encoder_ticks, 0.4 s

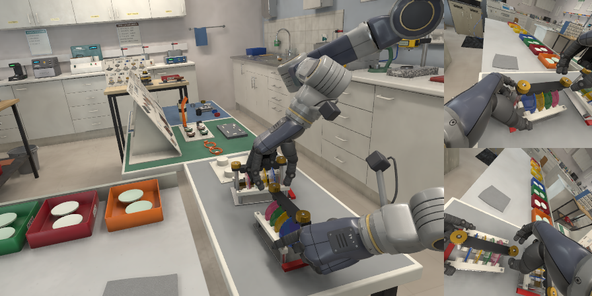R joints 38 65 -95 108 28 -89 84, 482 -119 968, 0 0 -100, 97 -25 0, 41, tips 15 19 124, 24 75 126, 6 75 125, -10 41 65, -21 40 59. L joints 71 13 -94 94 43 -39 28, 476 -5 897, 2 -76 -64, -100 -2 -1, 61, tips 15 4 125, 16 -99 126, 6 -45 63, -11 -43 56, -22 -42 51. Torso joints 657. Base. Camera 712 428 1274, -21 -91 -35, -96 25 -8
2480,2784,970,3275,2364,1031,2998,41,15,19,124,24,75,126,6,75,125,-10,41,65,-21,40,59,2856,2201,982,3114,2533,1608,2370,61,15,4,125,16,-99,126,6,-45,63,-11,-43,56,-22,-42,51,657,0,0,2048

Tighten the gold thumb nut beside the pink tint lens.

2560,2866,1064,3347,2491,1018,2881,40,15,19,124,24,75,126,6,75,125,-10,40,66,-21,40,59,2852,2204,981,3110,2540,1608,2365,67,15,9,124,16,-103,125,6,-45,63,-11,-43,56,-22,-42,50,658,0,0,2048
